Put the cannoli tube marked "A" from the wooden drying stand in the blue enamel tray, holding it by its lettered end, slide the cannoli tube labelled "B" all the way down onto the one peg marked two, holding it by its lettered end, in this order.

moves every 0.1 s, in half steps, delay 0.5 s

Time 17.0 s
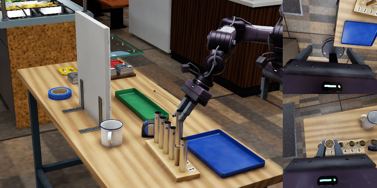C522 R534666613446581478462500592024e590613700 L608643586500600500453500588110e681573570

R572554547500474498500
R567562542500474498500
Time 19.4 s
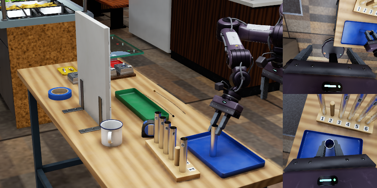C522 R568694636456581460433500574024e592623737 L608643586500600500453500588110e681573570

hold
hold
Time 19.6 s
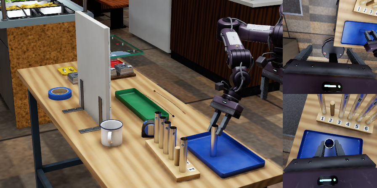C522 R569694636456581460433500574035e592623737 L608643586500600500453500588110e681573570

R502498498
hold
hold
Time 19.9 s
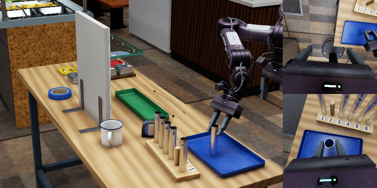C522 R569694636457581460433500574035e592623737 L608643586500600500453500588110e681573570

hold
R502478500
R502456500
R500436500
R494428499500502500500
R469438500502510500500
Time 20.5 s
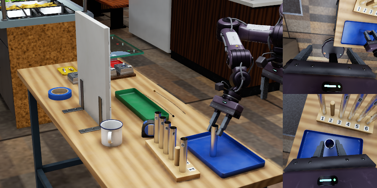C522 R569694636457581460433500574035e592623737 L608643586500600500453500588110e681573570

R443456501502518500500
R421476499500524500500e492482468
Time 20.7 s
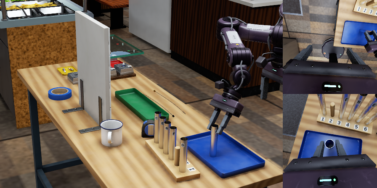C522 R569691636457581460433500574035e592622737 L608643586500600500453500588110e681573570

R408492500500528500500
R406496502500528502500
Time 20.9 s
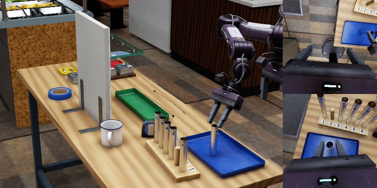C522 R568684636456581460433500574035e592620737 L608643586500600500453500588110e681573570

R412498503500526502500
R432496503500522502500
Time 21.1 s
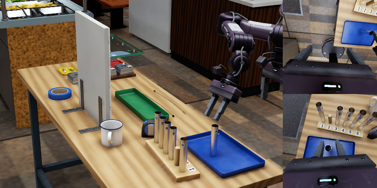C522 R563677636454581463437500577035e592617736 L608643586500600500453500588110e681573570

R455496501500516500500
R478498500
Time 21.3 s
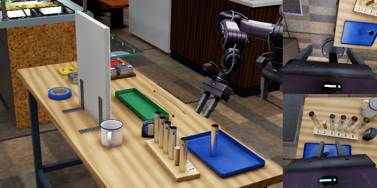C522 R554676636451581468445500583035e591615733 L608643586500600500453500588110e681573570

hold
R502498502500500502500
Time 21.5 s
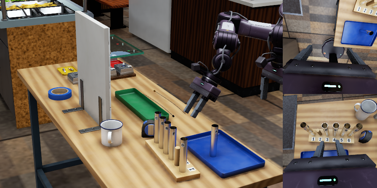C522 R543676636448581473454500589035e590615729 L608643586500600500453500588110e681573570

hold
R502500500
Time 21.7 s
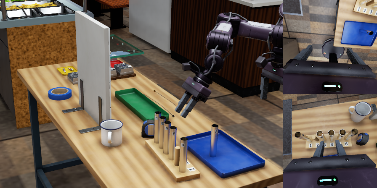C522 R536675637446581477461500592035e590615725 L608643586500600500453500588110e681573570

R495512495
R485524493
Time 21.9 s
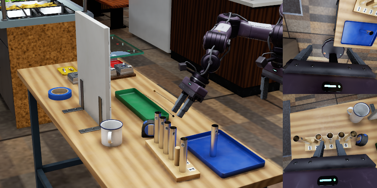C522 R534676637446581478462500593035e589615723 L608643586500600500453500588110e681573570

R481530492
R483530493e497508483
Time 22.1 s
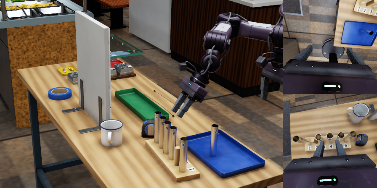C522 R534675637446581478462500593035e589615724 L608643586500600500453500588110e681573570

R483528493
R483526493
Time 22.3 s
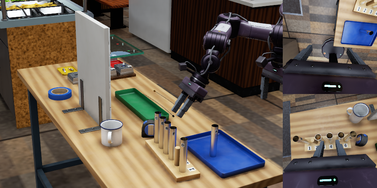C522 R533676637445581478462500593035e589615724 L608643586500600500453500588110e681573570

R487524493
R489518494
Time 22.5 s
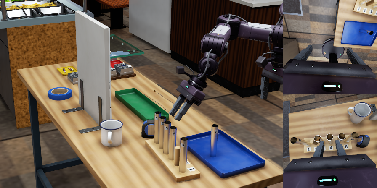C522 R531679636446581478462500593035e589617723 L608643586500600500453500588110e681573570

R493510496
R498506500
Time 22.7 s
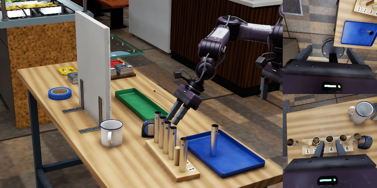C522 R529683635446581478462500593035e589618721 L608644586500600500453500588110e681573570

hold
R502500500
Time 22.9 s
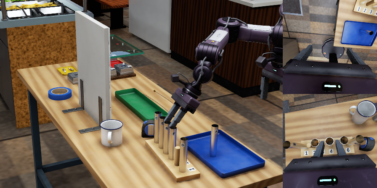C522 R527686634446581478462500593035e588619720 L608643586500600500453500588110e681573570

R502498500500500500479
hold
